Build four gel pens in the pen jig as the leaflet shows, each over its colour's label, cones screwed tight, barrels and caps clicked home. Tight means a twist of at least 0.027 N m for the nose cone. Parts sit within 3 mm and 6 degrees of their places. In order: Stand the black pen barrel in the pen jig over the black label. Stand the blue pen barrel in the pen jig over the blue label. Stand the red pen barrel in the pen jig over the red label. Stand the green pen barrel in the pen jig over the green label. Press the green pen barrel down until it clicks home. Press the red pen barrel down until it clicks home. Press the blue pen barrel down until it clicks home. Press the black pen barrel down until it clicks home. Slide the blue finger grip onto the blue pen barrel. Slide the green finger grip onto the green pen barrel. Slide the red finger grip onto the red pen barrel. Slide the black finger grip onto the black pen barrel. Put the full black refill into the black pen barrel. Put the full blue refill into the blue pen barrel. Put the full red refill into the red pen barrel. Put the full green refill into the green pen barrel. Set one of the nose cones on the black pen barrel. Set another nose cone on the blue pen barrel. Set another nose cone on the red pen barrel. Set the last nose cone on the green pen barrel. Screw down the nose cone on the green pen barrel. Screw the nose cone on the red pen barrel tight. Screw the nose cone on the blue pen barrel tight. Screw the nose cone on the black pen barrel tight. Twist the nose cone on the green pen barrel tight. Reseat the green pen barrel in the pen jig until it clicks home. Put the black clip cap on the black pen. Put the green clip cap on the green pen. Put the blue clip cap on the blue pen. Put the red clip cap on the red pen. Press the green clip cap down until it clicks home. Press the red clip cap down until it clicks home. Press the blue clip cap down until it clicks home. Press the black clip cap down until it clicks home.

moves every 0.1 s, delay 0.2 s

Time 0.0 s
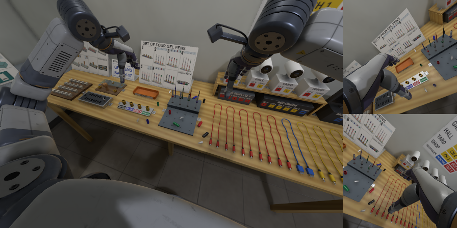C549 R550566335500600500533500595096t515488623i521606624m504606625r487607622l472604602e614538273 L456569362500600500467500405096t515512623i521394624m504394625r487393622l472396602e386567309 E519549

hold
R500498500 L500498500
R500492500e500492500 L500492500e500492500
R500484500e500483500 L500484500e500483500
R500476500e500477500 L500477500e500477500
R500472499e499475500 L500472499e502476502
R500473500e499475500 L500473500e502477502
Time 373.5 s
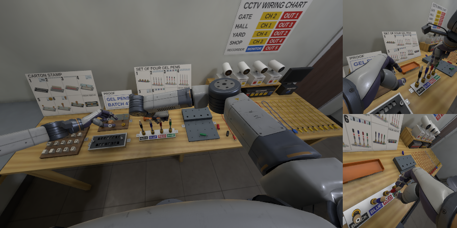C549 R484635350500600500577500564018t515530624i524562625m506563626r490541561l478540556e544568324 L424626342572568511486530406010t515471624i515436625m507456574r490460566l479461560e361558250 E493549

R502500499500444500500r500500502
R502499500500442500500l500500501e547480500
R501500500500442500500r500501501
R500500500500443500500e544485494
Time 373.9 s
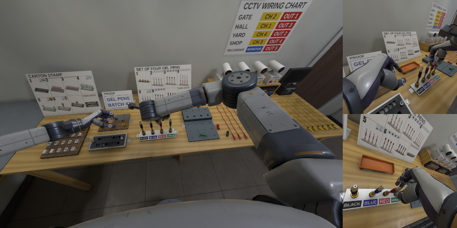C549 R484636350500600500527500596018t515530625i524563625m506563626r490539565l478540558e557562325 L424626342572568511487530406010t515471624i515436625m507456574r490460566l479461560e361559250 E493549

R500499500500443501500l501499501
R501500500500449501500
R501500501500461501500e511481496
R500500501499469501500e498474498
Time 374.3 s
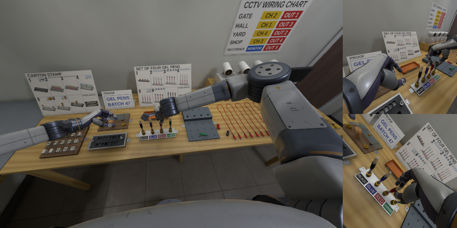C549 R484635350501600500449500586018t515530625i524563625m506563626r490540566l478540559e574554323 L424625342572568511486530406010t515471624i515436625m507456574r490460566l479461560e361558250 E493549

R499499501499471500500
R500499501500473500500
R500499502500476501500e501502500
R500500502500477501500e514528500
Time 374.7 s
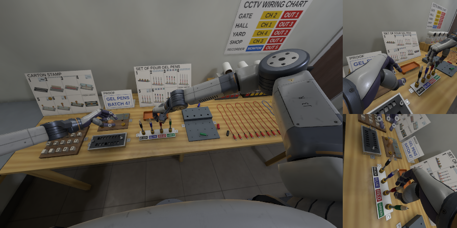C549 R484634350501600500414501551018t515530625i524563625m506563626r490540566l479539559e575545322 L424625342572568511486530406010t515471624i515436625m507456574r490460566l479461560e361558250 E493549

R501500501500477500500e517544500
R501500500500476500500
R500500500500471500500e505547498
R499500500500463500500e494553498
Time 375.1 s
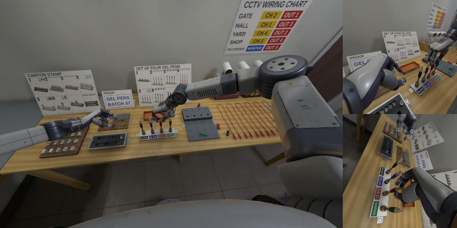C549 R484634351500600500402500520018t515530625i524563625m506563626r490540566l479539559e578552322 L424625342572568511486530406010t515471624i515436625m507456574r490460566l479461560e361558250 E493549

R500501500500455500500
R500501501500449500500
R499501501500445500500
R498500500500442500500
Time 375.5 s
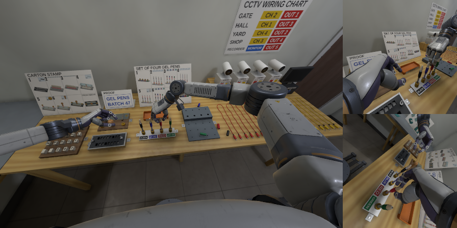C549 R484634351500600500404500471018t515530625i524563625m506563626r490540566l479539559e576571322 L424625342572568511486530406010t515471624i515436625m507456574r490460566l479461560e361558250 E493549

R498500500501442499500e433495504
R498500500501442499500
R499499501501442499500
R499499500501442499500
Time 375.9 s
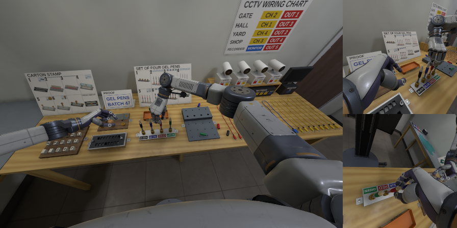C549 R484634351499600500452499412018t515530625i524563625m506563626r490540566l479539559e554574324 L424625342572568511486530406010t515471624i515436625m507456574r490460566l479461560e361558249 E493549

R500499500501447498500e453489489
R500499501501467498500
R500499502502487498500
hold
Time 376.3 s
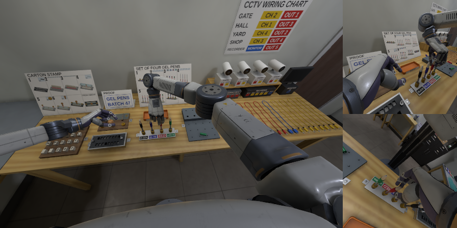C549 R484634350499600499535499406018t515530625i524563625m506563626r490540566l479539559e529570320 L424625342572568511486530406010t515471624i515436625m507456574r490460566l479461560e361558250 E493549

hold
hold
hold
Rt500506500i499496500m500494500
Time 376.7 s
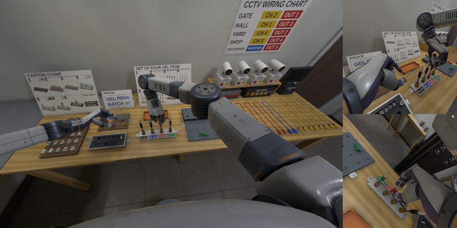C549 R484634351500600500539500408018t515530625i524563625m506563626r490540566l479539559e528570320 L424625342572568511486530406010t515471624i515436625m507456574r490460566l479461560e361558249 E493549

hold
Rt500506500i500495500m500494499
Rt500505500i500495500m500494499
Rt500505500i500495500m500499500
